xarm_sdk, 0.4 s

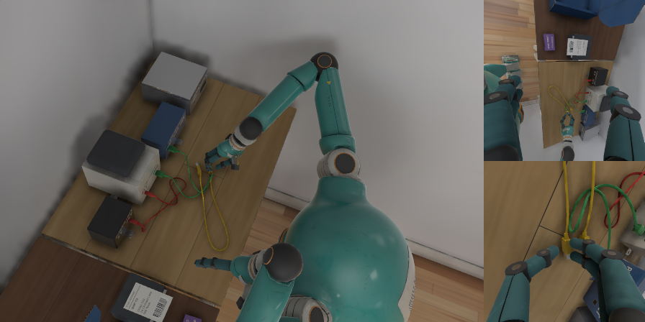R 462 -218 853, 37 20 -91, 77 48 42, 16, tips 0 -17 145, 12 16 146, -12 16 146. L 277 228 1185, 38 0 -92, 92 0 38, 126, tips 0 75 145, 12 -74 147, -12 -74 147. Base. Camera 253 540 2221, 8 -51 -86, -94 -33 11
right.set_servo_cartesian([462.0, -218.5, 853.4, 154.9, 1.3, 121.4])
right.set_gripper_position(106)
right.move_thumb(0.0, -16.8, 145.3)
right.move_index(11.5, 16.0, 146.5)
right.move_middle(-11.5, 15.9, 146.4)
left.set_servo_cartesian([277.5, 227.5, 1185.4, 157.5, 0.1, 89.7])
left.set_gripper_position(850)
left.move_thumb(0.0, 75.1, 145.4)
left.move_index(11.5, -74.0, 146.6)
left.move_middle(-11.5, -74.0, 146.6)
base.move(0.0, 0.0, 0.0)

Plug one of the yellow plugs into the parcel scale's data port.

right.set_servo_cartesian([468.2, -215.4, 842.2, 154.8, 1.3, 121.4])
right.set_gripper_position(107)
right.move_thumb(0.0, -17.2, 144.8)
right.move_index(11.5, 16.0, 147.1)
right.move_middle(-11.5, 16.1, 146.4)
left.set_servo_cartesian([277.7, 227.8, 1185.3, 157.5, 0.1, 89.7])
